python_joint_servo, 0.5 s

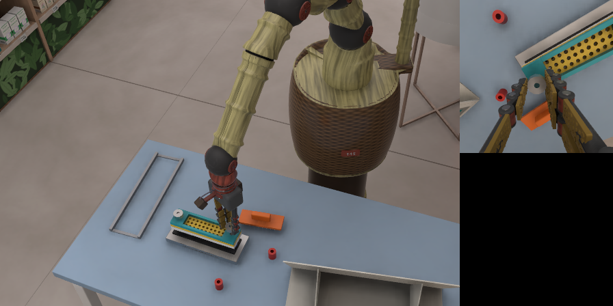R joints 39 29 33 78 0 40 -168, 517 -396 131, -1 1 -100, -78 -62 0, 28. Torso joints 409. Base. Camera 1523 -297 1489, -69 -5 -72, 1 100 -8
arm.servo_j([0.686, 0.515, 0.568, 1.366, 0.004, 0.697, -2.929])
arm.gripper.move(0.028)
torso.move(0.409)
base.move(0.000, 0.000, 0.000)

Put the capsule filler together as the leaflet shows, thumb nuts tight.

arm.servo_j([0.686, 0.539, 0.578, 1.356, 0.004, 0.670, -2.928])
arm.gripper.move(0.022)
